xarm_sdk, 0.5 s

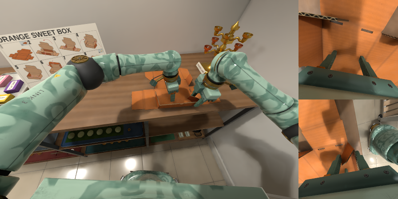R 484 -213 48, 6 11 -99, -99 -12 -7, 44. L 545 -104 16, 3 -18 -98, 99 16 0, 70. Base. Head 2 54. Camera 190 3 445, 59 2 -81, 3 -100 0
right.set_servo_cartesian([484.5, -213.1, 47.9, -175.7, 5.7, -82.5])
right.set_gripper_position(338)
left.set_servo_cartesian([545.3, -103.9, 16.3, -180.0, 10.5, 99.2])
left.set_gripper_position(539)
base.move(0.0, 0.0, 0.0)
head.move(2.0, 54.0)

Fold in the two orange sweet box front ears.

right.set_servo_cartesian([556.2, -221.6, 97.0, -181.8, 0.6, -118.9])
right.set_gripper_position(314)
left.set_servo_cartesian([546.1, -103.8, 8.0, -179.8, 10.5, 99.3])
left.set_gripper_position(540)
base.move(-0.1, 0.0, 0.0)
head.move(1.9, 54.0)
